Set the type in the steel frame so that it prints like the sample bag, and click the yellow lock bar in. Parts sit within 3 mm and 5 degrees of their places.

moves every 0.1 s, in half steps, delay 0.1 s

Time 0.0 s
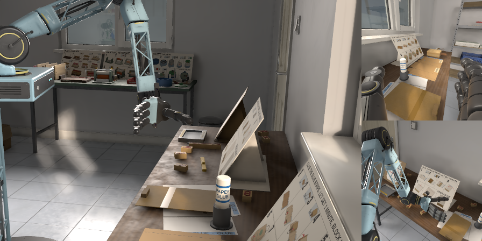C514 R485587591524507403403500476153t500408676i530590678m500590678r470590678e440473683

hold
B500500502
B502500509
B504500518
B506500528
R500500503 B507500536
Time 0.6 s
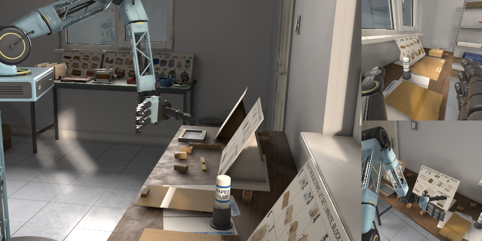C514 R487587596527507404404500473153t500408676i530590678m500590678r470590678e440473686

B509500545
R500500503 B511501553
B513501561
B514501567
B515501571
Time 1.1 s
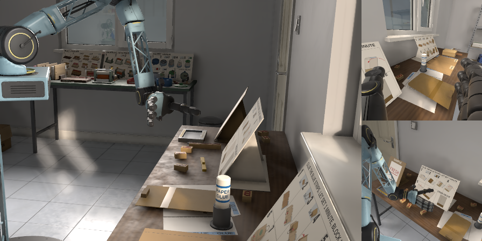C514 R495587626543507410410500456153t500408676i530590678m500590678r470590678e433473704

B515501576
R499500502 B516501580
B517501583
B518501583
B517501584
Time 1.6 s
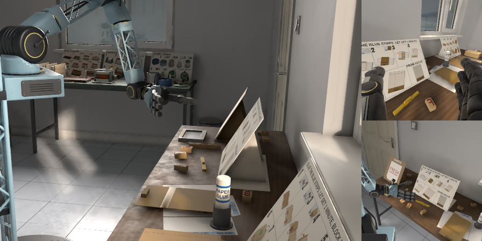C514 R496587673566507425425500434153t500408676i530590678m500590678r470590678e416473731

R500498500 B517501583
B516501581
B516501577
B515501573
R501500498 B514501568
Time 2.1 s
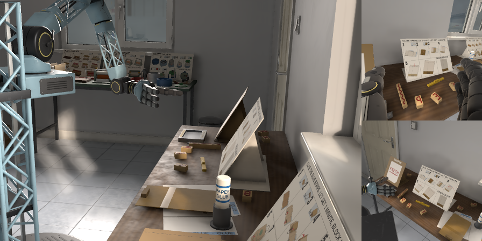C514 R484587719584507446446500416153t500408676i530590678m500590678r470590678e391473753

B513501562
B512501555
B510501547
R501500498 B508501538
B506500529
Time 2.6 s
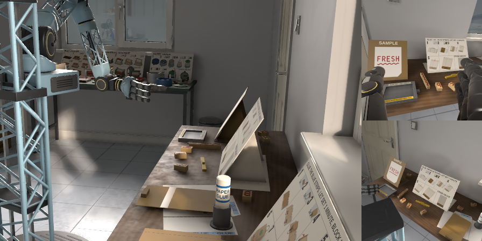C514 R468587749593507464464500407153t500408676i530590678m500590678r470590678e369473764

R503500497 B504500520
B502500511
B504500501
R501500498 B512500492
B525500484
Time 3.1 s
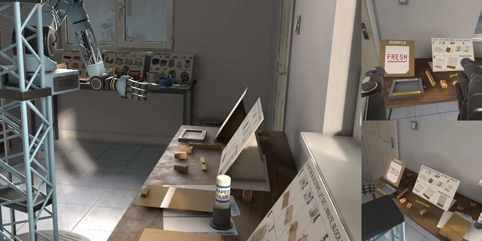C514 R464587756595507469468500405153t500408676i530590678m500590678r470590678e363473767

B538500476
R503502500 B549499468
B558498461
R504500498 B564498458
B569498458
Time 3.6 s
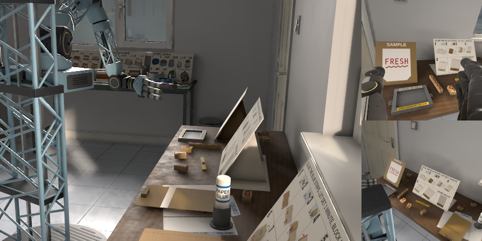C514 R487587763591507459459500409153t500408676i530590678m500590678r470590678e383473783

B570497456
B569497456
B565497459
B559498465
B550499470
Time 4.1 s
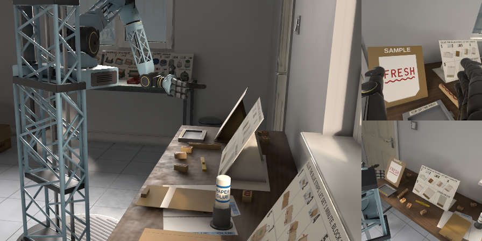C514 R521587771584507446446500416153t500408676i530590678m500590678r470590678e422473806

B539499477
B526499483
R497498500 B513500491
hold
hold
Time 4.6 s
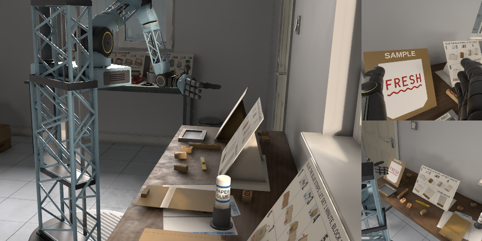C514 R536587773580507441441500419153t500408676i530590678m500590678r470590678e443473815

hold
hold
hold
hold
Ri500504498r500504498
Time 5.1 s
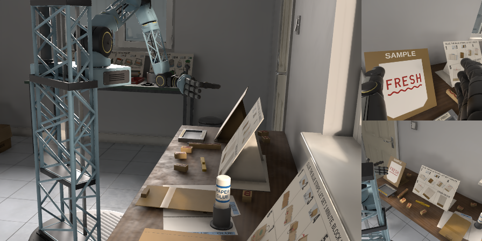C514 R536587773581507441441500419153t500408676i530590678m500590678r470590678e442473815

Ri500515493r500515493
Ri500524487r500524487
Ri500527483r500527483
Ri500520485r500520485
hold
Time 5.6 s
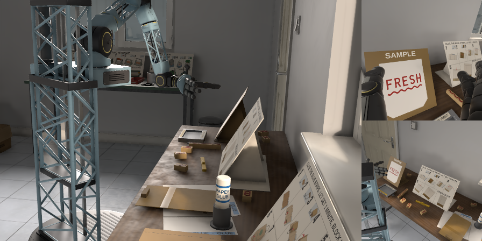C514 R535587773581507441441500419153t500407676i530617663m500590678r470617663e442473815

hold
hold
R503506497503504503500t500501500m500499500
R505512494505506507500t500504500m500496500
R511506491513510516500t500508500m500493500
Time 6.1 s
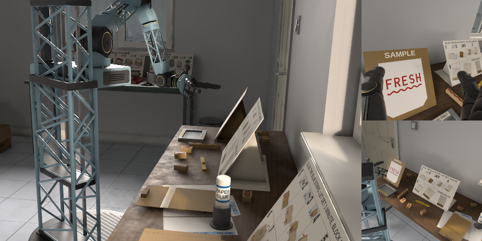C514 R536588773580508440440500420153t500408676i530624657m500589678r470624657e443473815

R511494491519514524500t500510500m500491500
R514472493525516529500t500510500m500490500e520404430
R515460497527514531500t500509499m500490499
R519450503531516532500t500507499m500490499
R525442505534520534500t500506500m500490500
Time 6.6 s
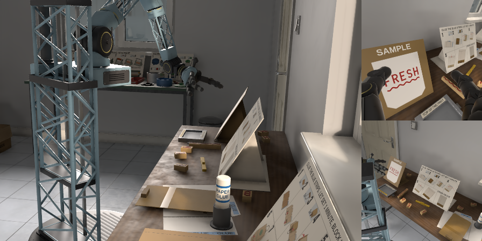C514 R538584772568535435431500427128t500423676i530624657m500573678r470624657e448456802

R532434512537524534500t500506500m500490500
R540428521540530534500t500507500m500489500
R548426527541536532500t500508500m500489500
R558430534541540529500t500508499m500489500
R563440538540544527500t500508500m500489500
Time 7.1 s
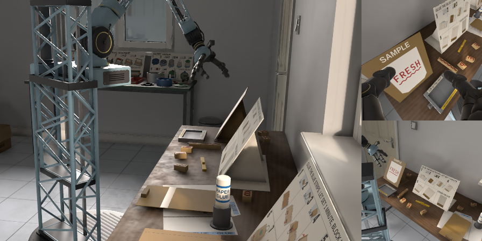C514 R547568776537570440415499447102t500432676i530624657m500557678r470624657e457434774

R566450543540548521500t500509500m500488500
R570460544538550517500t500509500m500488500
R576472544535552511500t500509500m500488500
R580486545533554507500t500509500m500489500
R583498545530556505500t500509500m500495500
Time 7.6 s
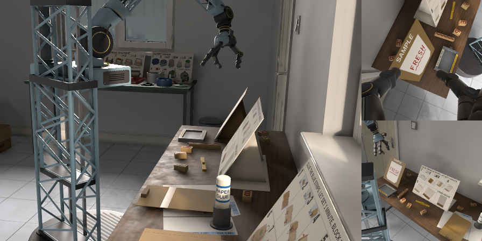C514 R563557788504590457401498486073t500444676i530624657m500540678r470624657e474438762

R587510543527558502500t500510500m500495500
R588524541524560500500t500511500m500496500
R589538537523560498500t500511500m500496500
R592554531522560495500t500512500
R595568524519560493500t500504499i500499501m500493499r500499501
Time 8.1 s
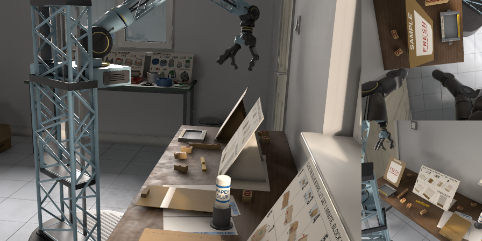C514 R585562799488597480407496535051t500458676i530624657m500532678r470624657e494457761

R594586517516560493500t500513497i500497503m500478494r500497503
R590598508514558493500t500502500i500501500m500501500r500501500
R583610495512554492500t500502501i500501499r500501499
R575616483511548491500t500499501
R562624471508540491500
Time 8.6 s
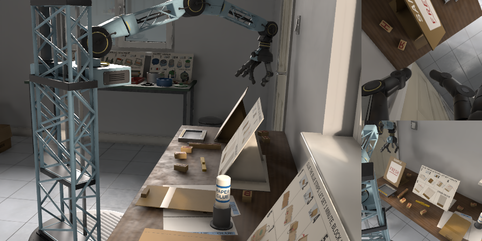C514 R607583802488599498434494575040t500466676i530624657m500529677r470624657e511484760

R549626461508536491500
R534628450506530492500
R519624440506524492500e517530480
R503620432504516493500e512512476
R489610427502512494500e509498474
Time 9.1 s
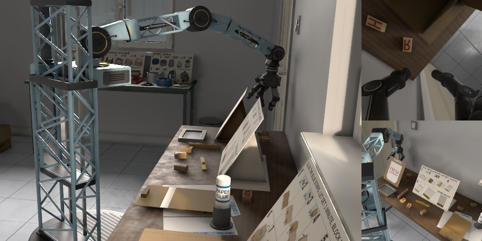C514 R617613790494600505456493589042t500466676i530624657m500531678r470624657e519501754

R476592432501508496500
R471572444
R476546464
R484526476
R492512488
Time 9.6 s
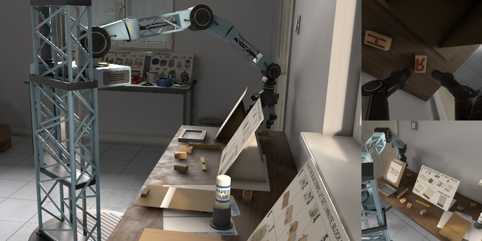C514 R613632777497600506460493591042t500466676i530624657m500531678r470624657e520500748

hold
hold
hold
R499506502500502500500
R499514504
R499524507
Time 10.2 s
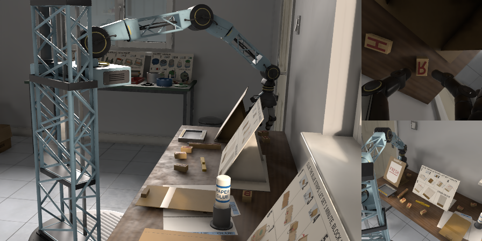C514 R612634776497600506460493592042t500466676i530624657m500531678r470624657e521500748

R501530508t500502500m500499500
R498532506i500500501m500497500r500500501
R497530503501502498500t500507499i500497503m500490498r500497503
R500522500t500501500i500500501m500499500r500500501
R500516500
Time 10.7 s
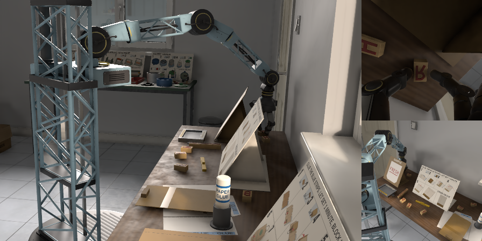C514 R612641777498600507461493592033t500469675i530623658m500526677r470623658e521505749

R500508500i500501499r500501499
hold
Rt500501500m500499500
R500500500t500505500m500495500
Rt500508500m500492500
Rt500501500m500499500
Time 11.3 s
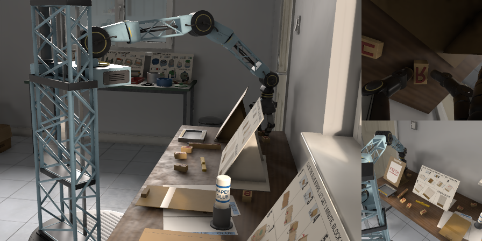C514 R612642777498600507461493592034t500470676i530622659m500527678r470622659e522506749

Rt500504499i500501499m500494498r500501499
Rt500509497i500498502m500486495r500498502
Rt500514495i500494505m500479492r500494505
Ri500492506m500481493r500492506
Rt500514495i500492506m500481493r500492506
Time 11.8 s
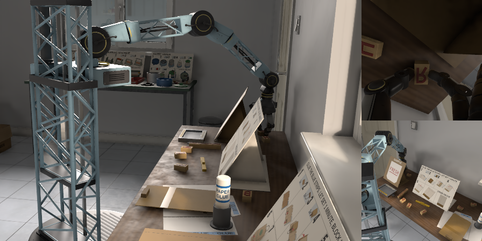C514 R612642777498600507461493592025t500474675i530619662m500522677r470619662e522506749

Ri500494504r500494504
Ri500498501r500498501
Rt500513496
hold
hold
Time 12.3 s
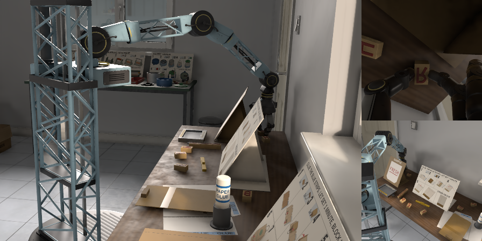C514 R612642777498600507461493592025t500475675i530604673m500522677r470604673e522506749

R500488500
R501472498
R507446495
R512426489
R520398483501504498500
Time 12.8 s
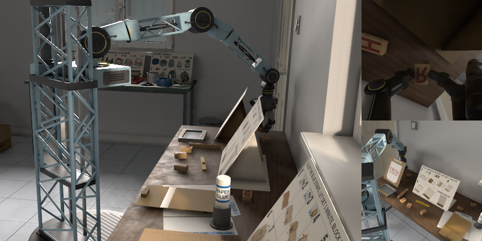C514 R612635777498600507461493592025t500475675i530603673m500522677r470603673e521503748

R522380477503508497500
R518366470502512494500e473406485
R508364470501514493500
R495362472502518491500
R482364472503520490500
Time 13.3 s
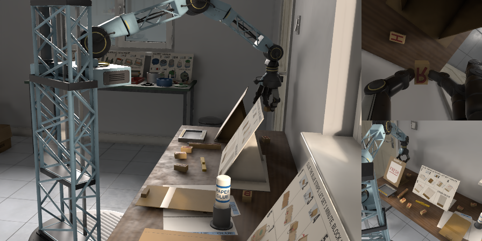C514 R616604770504600508469493595025t500475675i530603673m500522677r470603673e516482744

R465374473502522491500e431380501
R450382478502522491500e421384512
R429400487501524493500e413388513
R410414489500524494500
R390442493498522499500
